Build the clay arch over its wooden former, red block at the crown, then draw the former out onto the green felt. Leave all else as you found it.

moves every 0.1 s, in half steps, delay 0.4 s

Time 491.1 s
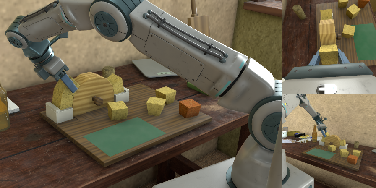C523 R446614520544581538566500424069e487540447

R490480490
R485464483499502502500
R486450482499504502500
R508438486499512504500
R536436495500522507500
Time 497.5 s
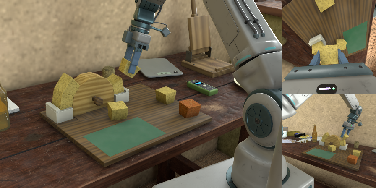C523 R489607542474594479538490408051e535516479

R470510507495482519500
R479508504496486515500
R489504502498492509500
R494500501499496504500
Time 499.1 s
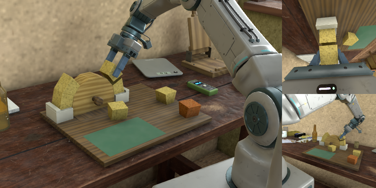C523 R475612545457582462566500425051e536533493

hold
hold
R500500500500500500530
hold
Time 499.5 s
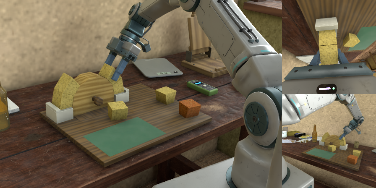C523 R474615544457582462566500425051e535534493

hold
hold
R503496502
R506488505
R514476511
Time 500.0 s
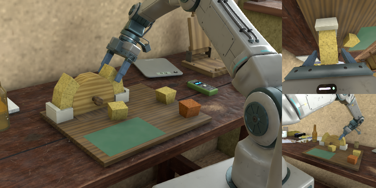C523 R474615544457582462566500425081e535534493

R524462518501500498500
R539462522505500496488
R555476520510500490500
R572496515516498482500
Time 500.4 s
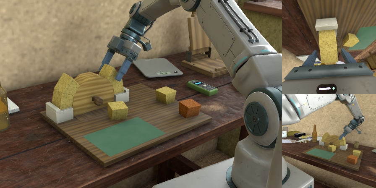C523 R475614545457582462566500425081e535534493

R584514511520498477500
R591526509522498474500
R594532509523498473500
R590538508523498473500
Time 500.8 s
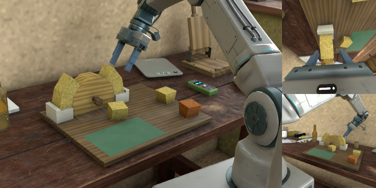C523 R485607549461586467566500425069e539530492

R586544505523498473500
R579544505522498474500
R568538504520498477500
R552528502515498484500
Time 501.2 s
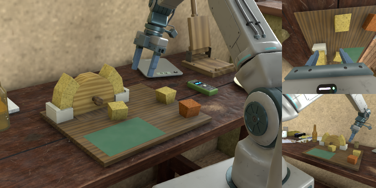C523 R502612551477595479567500425069e541521486

R534518501510500490500
R519510502505500494500
R507504500502500497500
hold
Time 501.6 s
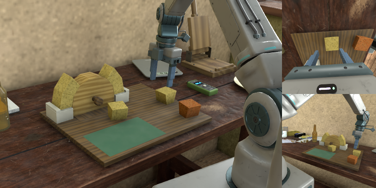C523 R519620552495600495568500426069e539516482

R500498500
hold
R500506500
R500516500
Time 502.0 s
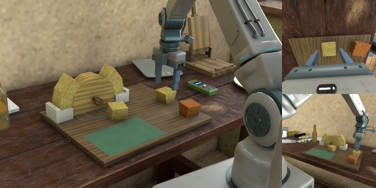C523 R524623552500600500568500427069e539516481

R500530500
R500540500
R500542500
R500534500
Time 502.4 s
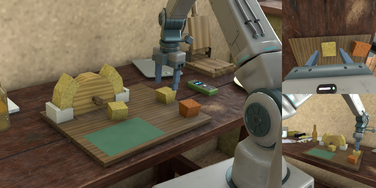C523 R524624552500600500568500427069e539516481

R500524500
R498514499
hold
R500502500
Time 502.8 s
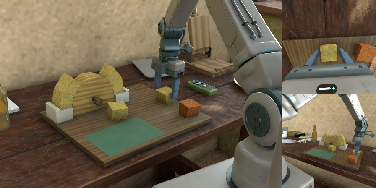C523 R524632553500600500568500427069e538519483

R500500500498500499477
hold
hold
R500500500500500500492
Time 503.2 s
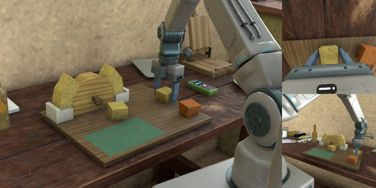C523 R524635552500600500568500427069e537521485

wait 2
R500490500
R500476500
R500454500
R496434499499500502500
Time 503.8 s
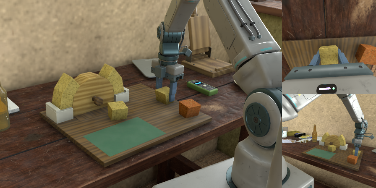C523 R524635552501600499568499427051e537521485

R485420496496500505500
R472414494494500508500
R458410489490500510500
R445408486489500512500
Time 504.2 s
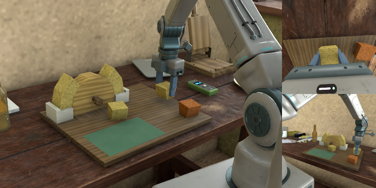C523 R524630552501600499568499427051e537519483

R435414483489502512500
R426422481488502513500
R417432480489500514500
R409442478489500514500
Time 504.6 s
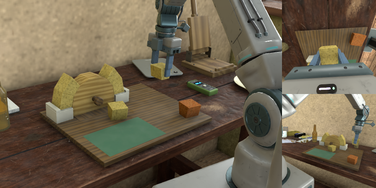C523 R516609551494600494568499427051e540513478

R403454479488502513500
R401468478488502513500
R406494479488502513500
R413520479489502514500
